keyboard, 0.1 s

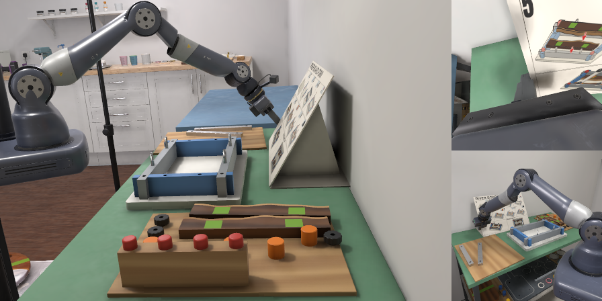R 165 320 1354, 61 79 3, 2 2 -100, 0. Base. Camera 379, -2 28 96, 100 7 0

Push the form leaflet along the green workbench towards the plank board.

> a1 r1 s9 j1
